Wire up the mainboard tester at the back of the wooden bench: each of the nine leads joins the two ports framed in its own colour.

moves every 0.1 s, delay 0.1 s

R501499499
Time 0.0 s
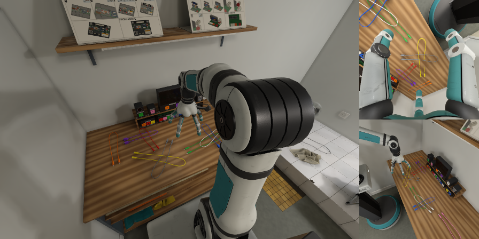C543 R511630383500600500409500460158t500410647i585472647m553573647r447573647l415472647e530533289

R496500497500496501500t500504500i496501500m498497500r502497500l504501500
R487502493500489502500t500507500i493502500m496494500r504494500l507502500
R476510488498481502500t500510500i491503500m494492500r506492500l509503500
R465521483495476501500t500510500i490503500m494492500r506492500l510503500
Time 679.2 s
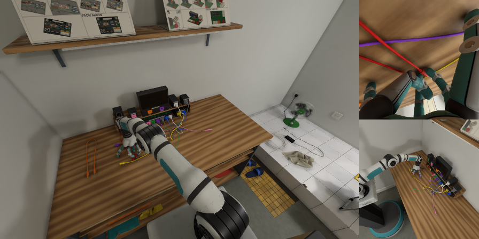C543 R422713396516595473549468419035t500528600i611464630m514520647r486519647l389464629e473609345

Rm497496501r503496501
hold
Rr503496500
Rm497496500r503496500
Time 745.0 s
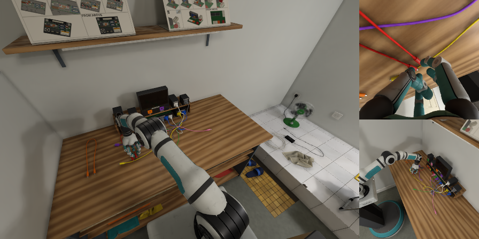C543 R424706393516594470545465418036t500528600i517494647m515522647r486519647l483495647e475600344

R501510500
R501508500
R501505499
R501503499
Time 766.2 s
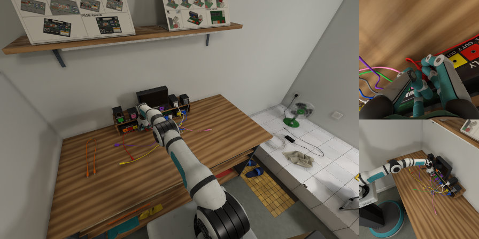C543 R431706454489597523458474587021t500528601i521493646m510509647r490510647l479492647e487613356

R502497497500499500500
R501497498
R500498500
hold
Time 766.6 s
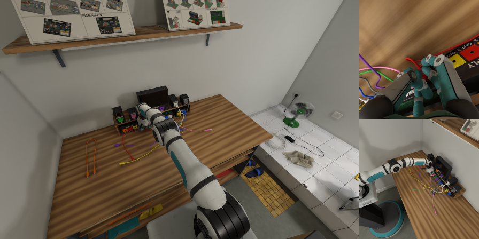C543 R431706454489597523457474587021t500528601i521493646m510509647r490510647l479493647e487612356

R501499501
R501498501
hold
hold
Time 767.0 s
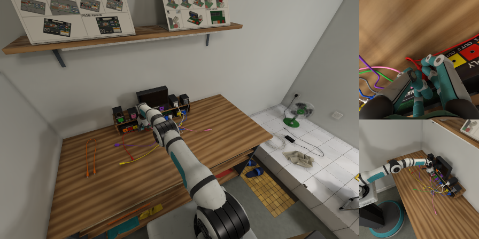C543 R430706454489597523457474587021t500528601i521493646m510509647r490509647l479493647e487613356

hold
R500498500501501501500
R500498501
hold
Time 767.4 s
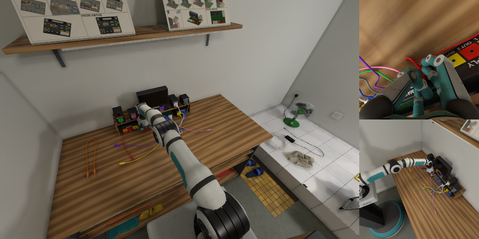C543 R430706455488596524458474587020t500528601i521493646m510509647r490509647l479493647e487613356

R501498501
R501498501
hold
hold
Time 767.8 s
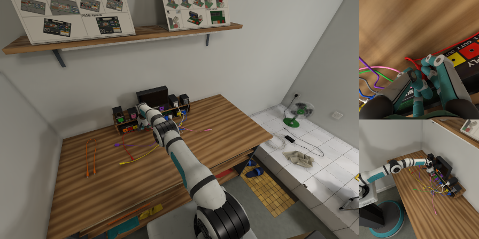C543 R430706455488596524458474587020t500528601i521493646m510508647r490508647l479493647e487614356

R501498499
R502498498
R502498497
R503499496
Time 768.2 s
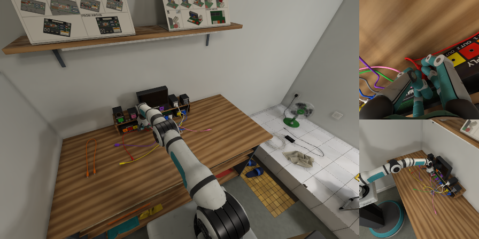C543 R430706455488596524458473587020t500528601i521493646m510508647r490509647l479493647e487613356

R503500496
R503501497
R502501499
R502501499
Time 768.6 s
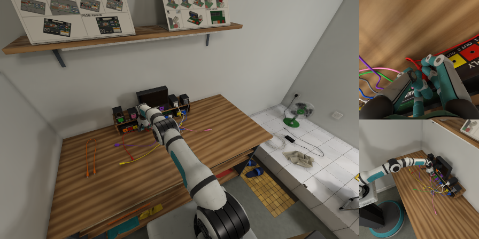C543 R431706454488596524458473587021t500528601i521493646m510509647r490510647l479493647e487610356

R502500499
hold
hold
hold
R502499499
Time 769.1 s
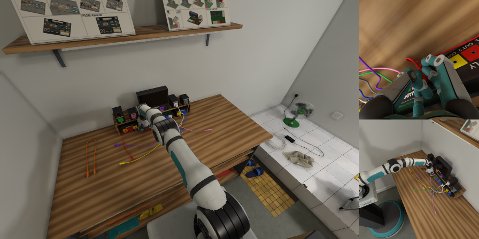C543 R431707454488596524458473587021t500528601i521493646m510509647r490510647l479493647e488611356

R502500499
hold
R501499500
R501498501
R501499501
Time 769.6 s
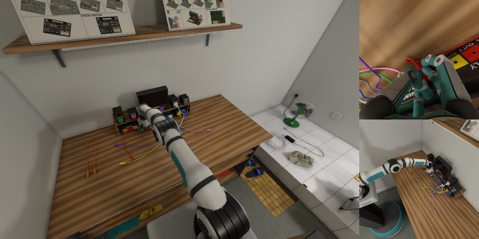C543 R431707454488596524458473587021t500528601i521493646m510509647r490510647l479493647e488611356

R501499501
R500498501
hold
R501499501
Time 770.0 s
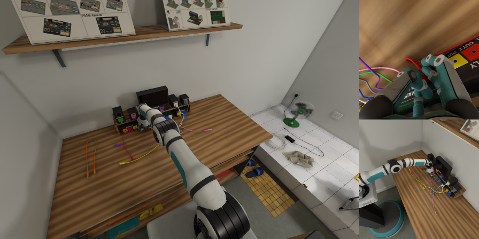C543 R431707455488596524458473587021t500528601i521493646m510509647r490510647l479492647e487613356

hold
hold
hold
R501498499
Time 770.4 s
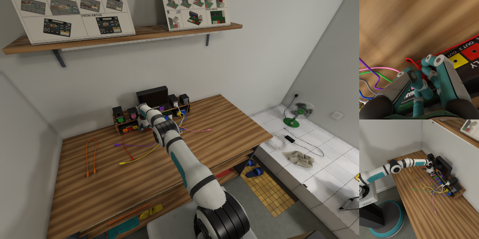C543 R431707455488596524458473587021t500528601i521493646m510509647r490510647l479492647e487614357

R502498498
R502498497
R502499496
R502499497
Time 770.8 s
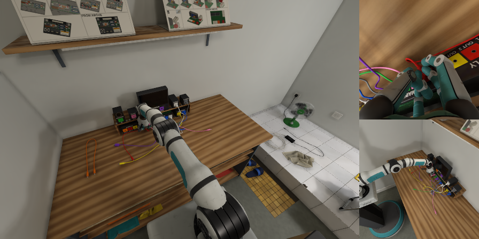C543 R431707454488596524458473587021t500528601i521493646m510509647r490510647l479492647e488612356

hold
R501498500
hold
hold
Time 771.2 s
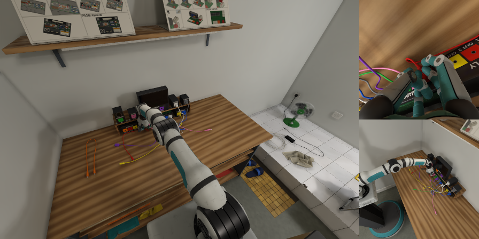C543 R431707454488596524458473587021t500528601i521493646m510509647r490510647l479493647e488611356

hold
R500498500
R499498500
R499499500
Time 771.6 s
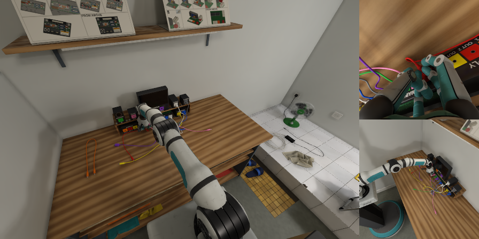C543 R431706454488596524458473587021t500528601i521493646m510509647r490510647l479493647e487612356

R500499500
hold
R502498500
hold
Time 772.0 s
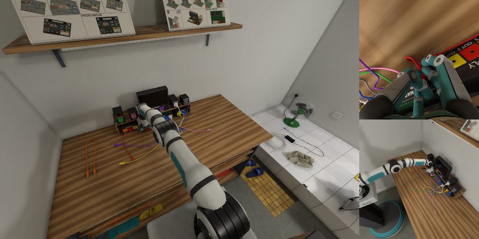C543 R430707454488596524458473587021t500528601i521493646m510509647r490509647l479493647e487613356

R502498501
R503499501
hold
R503498500
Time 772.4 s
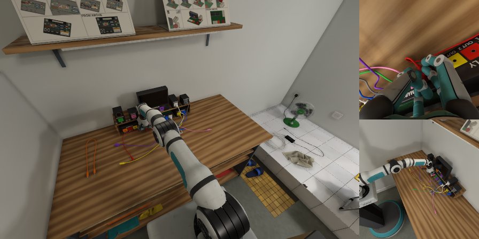C543 R431707455488596524458473587021t500528601i521493646m510509647r490509647l479493647e487614356

hold
hold
R501499499
R500499499
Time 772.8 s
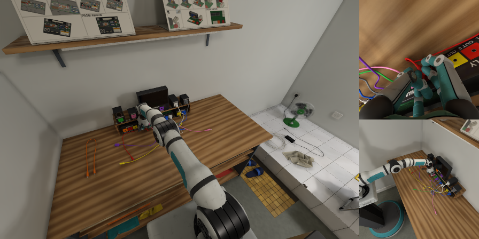C543 R431706455488596524458473587021t500528601i521493646m510508647r490510647l479493647e488613356

hold
R500498500
hold
hold
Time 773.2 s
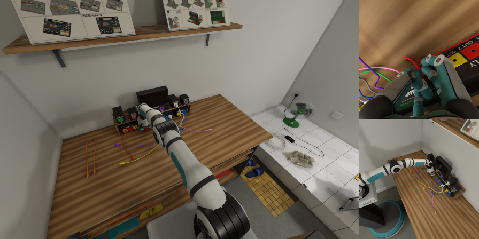C543 R430706455488596524458473587020t500528601i521493646m510508647r490509647l479492647e487614356

hold
hold
R500498500
R500497500
hold
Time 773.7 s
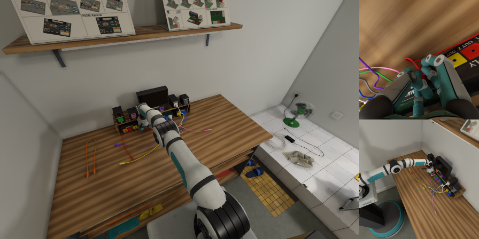C543 R430706455488596524458474587020t500528601i521493646m510508647r490509647l479492647e487614356

R500496499
R500496499
R500496500
R500496500
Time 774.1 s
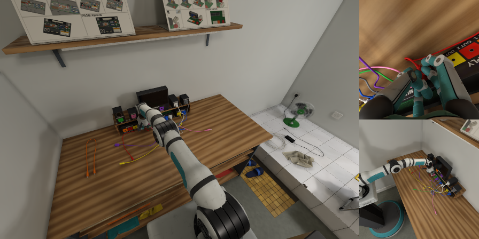C543 R430706455488596524458473587020t500528601i521493646m510508647r490509647l479493647e487614356

hold
R501497500
hold
R501498500
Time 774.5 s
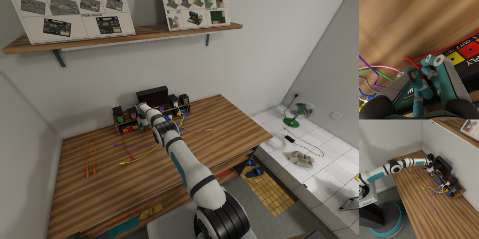C543 R430705455488596524458473587020t500528601i521493646m510508647r490509647l479493647e487614356

hold
hold
R501498500
hold
hold
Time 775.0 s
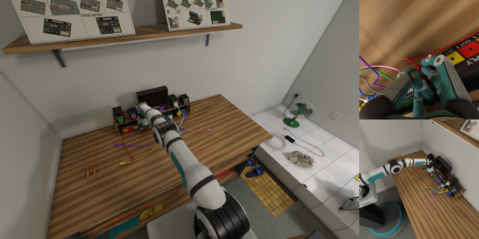C543 R430705455488596524458473587020t500528601i521493646m510508647r490508647l479493647e487614356

hold
hold
hold
R501499499503500502500
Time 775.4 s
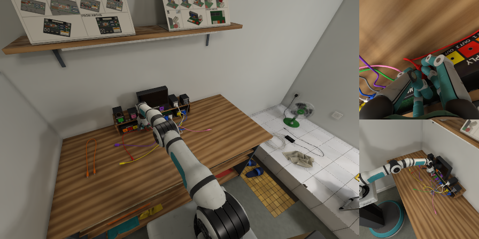C543 R430705455488596524458473587020t500528601i521493646m510508647r490509647l479493647e487614356

R501499499506500503500
R501499498507500503500
R501500498507500504500
R502500498507500504500
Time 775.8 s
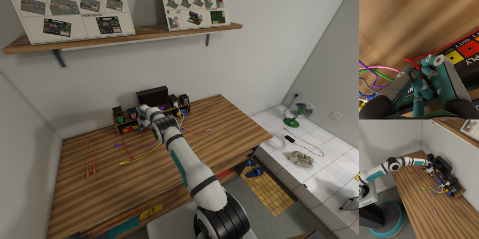C543 R430705455485594531460465585020t500528601i521493646m510508647r490508647l479493647e487606356

R502499498507500503500
R501498499505500502500
hold
hold
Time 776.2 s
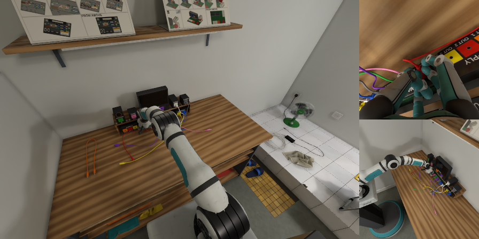C543 R430706455481590539461457581020t500528601i521493646m510508647r490509647l479493647e488599354

hold
Rt500500498i495501500m498505499r503504499l505502500
Rm497508500r504507500
Rt500500499m496509500r504509500
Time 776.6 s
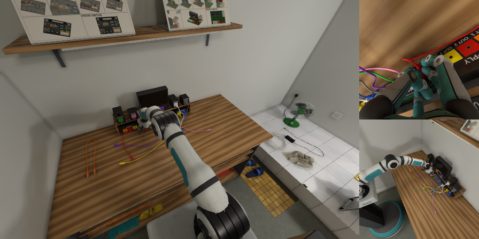C543 R430705455481590539461457581021t500528600i519494646m509510646r491510646l480493647e488599354

Ri495502500m499503501r501505501l505502500
Rt500500501i495502500m500498500r499499500l505502500
Rm501496500r499496500
Ri495502500m501496500l505502500
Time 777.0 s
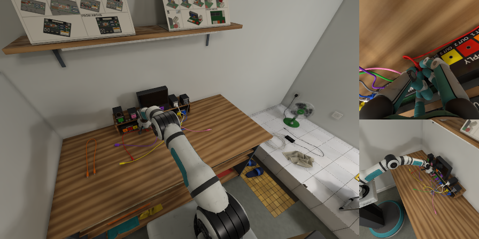C543 R430705455481590539461457581025t500528599i514495646m508515647r492515647l486495647e488599354

Ri495502499m501497499l505501499
Rt500500499i495502499l506502498
Ri495502499r500499500l505502498
hold
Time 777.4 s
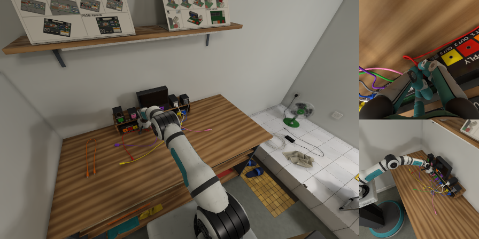C543 R430705455481590539461457581022t500528600i509497646m509512647r492513647l491497647e488599354

Rl503501499
R501499499t500500501i498501499l505502498
Ri505499500m503504500r497504500l495499500
Ri505499501l495499501
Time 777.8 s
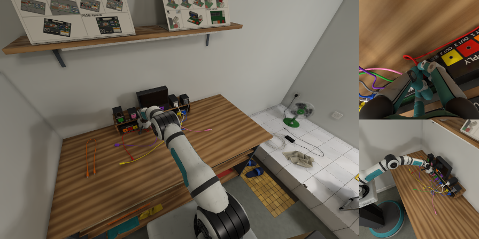C543 R430706455481590539461457581023t500528599i508497647m509512646r492512647l493498646e488599354

Ri505499501m503504500r497504500l495499501
Ri505498500m503504500r497504500l495498500
Rt500500499i505498500m503504500r497504500l495498500
Rm503505500r497504500
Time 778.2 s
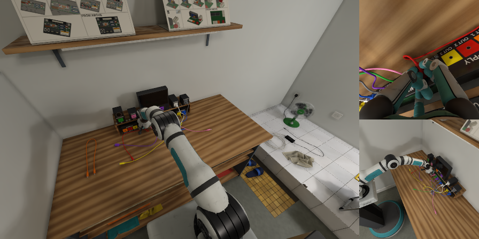C543 R430705455481590539461457581030t500528600i513496647m512517646r488517647l488496646e488599354

Ri505498500m503504501r497504500l495498500
Ri505498500l495498500
Rt500500501i505498500m503504501r497502500l495498501
Rm503505501r496503500l496499501
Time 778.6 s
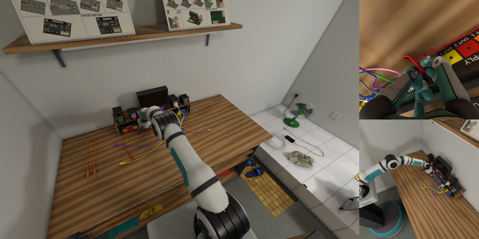C543 R430706455481590539461457581036t500528599i519494647m515520647r486520647l482494646e488599354

Rm503506500
Rm503506501r496504500
Rm503506501r498504500
R501498501m502506502r499504501
R501500500502500501500r501504502
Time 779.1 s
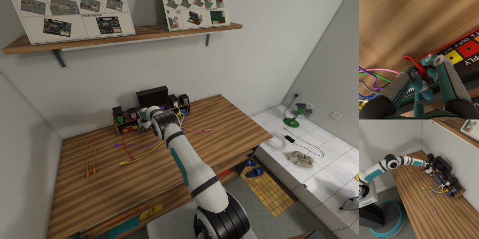C543 R430706455481590539461457581039t500528600i521493647m516522646r483522646l479493647e488599354

R502503499504500502500
R502504498504500502500
R502505498504500502500
R502505498504500502500m497494499r501496499
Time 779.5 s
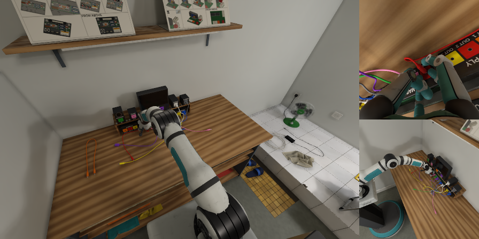C543 R430707455479588544462452579043t500528600i521493647m517525647r484525648l479495647e488597354

R503506497504500502500m497493499r501496499
Rm497494499
Rm500499500
Rt500500501
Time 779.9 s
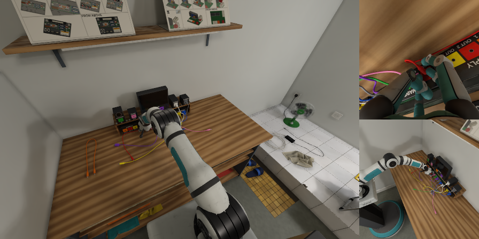C543 R431708454477585548463447576037t500528600i521493647m515520647r484522647l480497646e488596353

R501499500500500500500m501502500
hold
Rt500500499
hold
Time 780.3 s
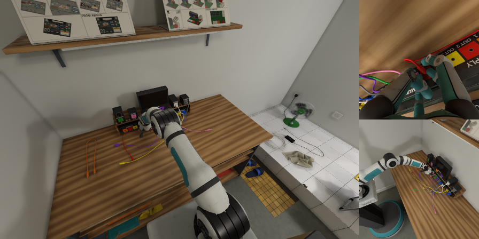C543 R430708455478585548463447576038t500528600i521493647m516521647r484522647l480495646e488596353

hold
R502503496
R503506495499500501500t500500501
hold
R502503498500500501500
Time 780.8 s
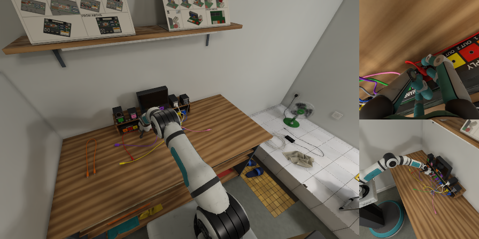C543 R431709454477585548463447576038t500528600i521493647m516521647r484521647l480496646e488595353

hold
hold
R502499500
R502498500
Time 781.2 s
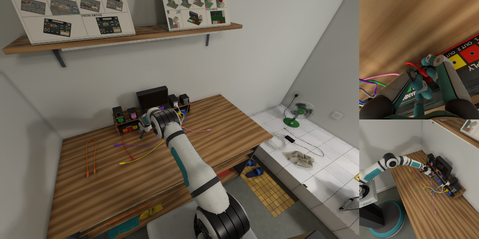C543 R431709453477585548463447576038t500528601i521493647m516521647r484521647l480495646e488595353

R501498500
hold
Rt500500499
hold
Ri495502500l505501500
hold
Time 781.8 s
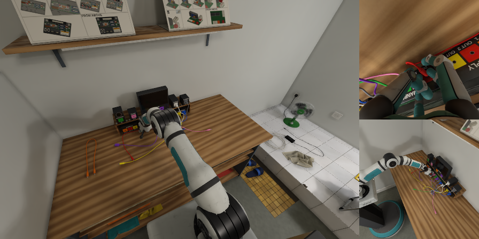C543 R431709453477585548463447576038t500528600i521493647m516521647r484521647l480494646e488595353

hold
Rt500500501i495502500l505501500
Ri495501500l505502500
Ri495501500l505502500
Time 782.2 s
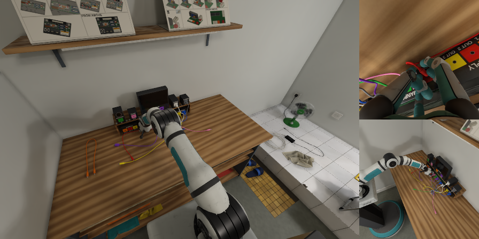C543 R431709453477585548463447576038t500528600i516495647m516521647r484521647l486495647e488595353

Ri495501500l505502500
Ri495502499l505501499
Rt500500499i495502499l503501500
Rl503501500
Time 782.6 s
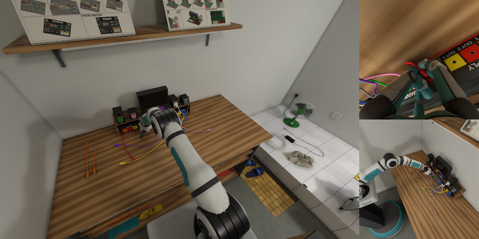C543 R431709453477585548463447576038t500528601i511496647m516521647r484521647l491497647e488595353

Ri495502499l504501499
Rl506501498
Ri495503498l507502496
Ri492503496l508502495
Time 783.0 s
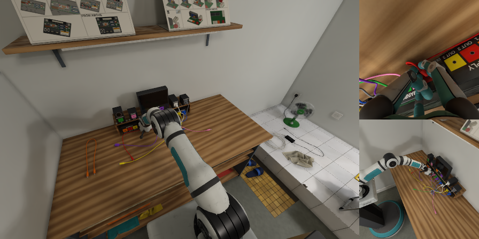C543 R431709453477585548463447576038t500528600i510497648m516521647r484521647l491497648e488595353

R501497500498500499500i491504495l509502493
R501495500496500499500i489504493
R500494501496500499500i488503491l510501492
R500494501496500498500l511501493
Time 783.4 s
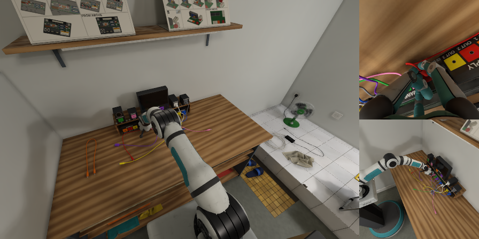C543 R431709453478586545463450578038t500528600i509498648m516521647r484521647l491498647e488596353

R500493501496500498500l513501493
R500493501496500498500
R500494501496500498500
R500494501496500498500
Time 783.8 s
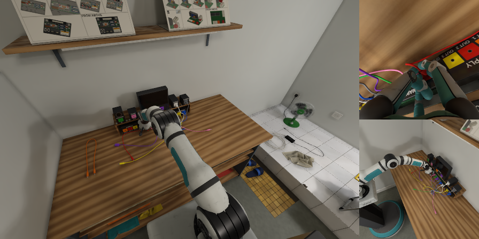C543 R431707453481590539461457581038t500528600i509497647m516521647r484521647l492497646e488597354

hold
hold
hold
hold
R501499501502500501500
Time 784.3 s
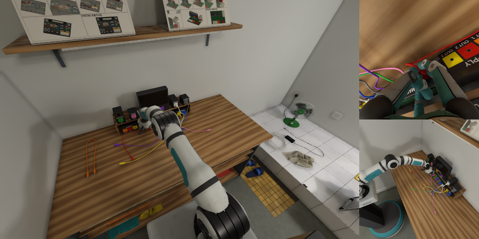C543 R431706454482591536460460582038t500528600i509497647m516521647r484521647l492497646e488599354

R501499500504500502500
R501499500505500503500
R500499501504500503500
hold
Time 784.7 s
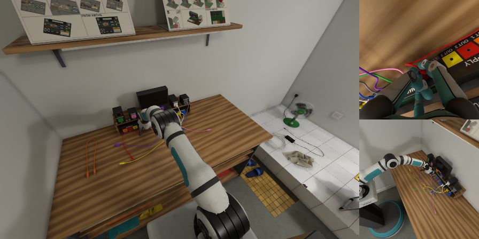C543 R431706454480589541461455580038t500528600i509497647m516521647r484521647l492497646e488597354

hold
R501498501501500500500
hold
hold
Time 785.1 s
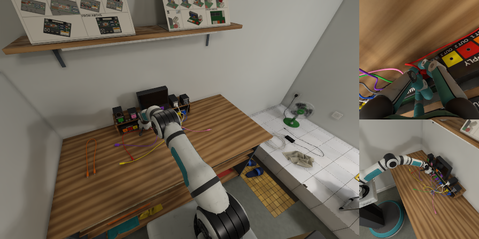C543 R430706454479589542462454580038t500528600i510496647m516521647r484521647l493496646e488596354

Ri493503496m496495500r504495500l505503497
Ri489506493l508506495
Ri484508490l511508493
Ri481509488l514509491
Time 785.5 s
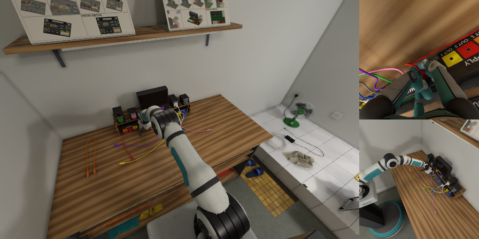C543 R431706454479588542462453580032t500528600i509497647m513518647r487518647l492497646e488596353

Ri481509487l517509488
Ri480507486l520507486
hold
hold
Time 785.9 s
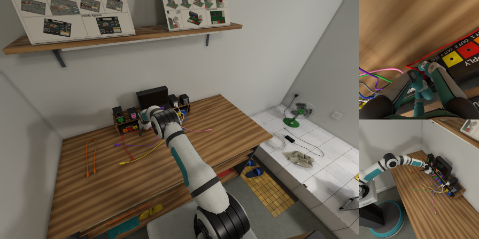C543 R431706454479589542462454580031t500528600i507500646m512517647r488517647l491501646e488596354

hold
R499499503
R498499504
R498498505
R498497506
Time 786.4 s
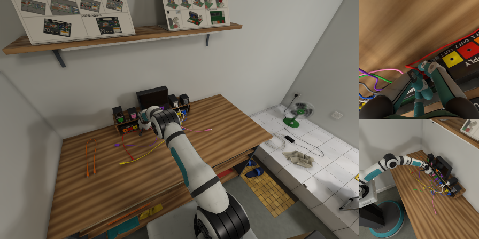C543 R429704450480589542463454580031t500528600i507499646m512517647r488517647l491500646e485595349

R498497507
R498497506
R498496506i500501499l502500498
R497495506m498501500r502500499l502501498
